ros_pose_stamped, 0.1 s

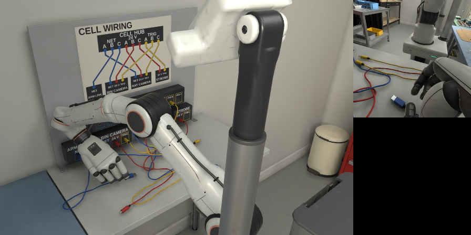R 561 53 31, -2 -44 -90, -100 1 2, 8, tips 24 46 155, 25 89 157, 9 62 105, -14 57 94, -30 55 85. Base. Camera -288 468 772, 69 -55 -47, -62 -79 1
pose: {position: {x: 0.5614, y: 0.0530, z: 0.0314}, orientation: {x: 0.687, y: -0.691, z: 0.152, w: 0.166}}
gripper: {position: 0.0083}
thumb: {thumb_x: 0.0240, thumb_y: 0.0457, thumb_z: 0.1547}
index: {index_x: 0.0249, index_y: 0.0885, index_z: 0.1568}
middle: {middle_x: 0.0091, middle_y: 0.0620, middle_z: 0.1052}
ring: {ring_x: -0.0139, ring_y: 0.0574, ring_z: 0.0937}
little: {little_x: -0.0299, little_y: 0.0555, little_z: 0.0847}
base: {forward: 0.0000, left: 0.0000, turn_left: 0.000}

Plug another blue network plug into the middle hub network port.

pose: {position: {x: 0.5616, y: 0.0536, z: 0.0326}, orientation: {x: 0.690, y: -0.690, z: 0.153, w: 0.158}}
gripper: {position: 0.0084}
index: {index_x: 0.0243, index_y: 0.0876, index_z: 0.1566}
middle: {middle_x: 0.0090, middle_y: 0.0622, middle_z: 0.1055}
ring: {ring_x: -0.0139, ring_y: 0.0573, ring_z: 0.0938}
little: {little_x: -0.0295, little_y: 0.0556, little_z: 0.0847}
base: {forward: 0.0002, left: 0.0000, turn_left: 0.000}
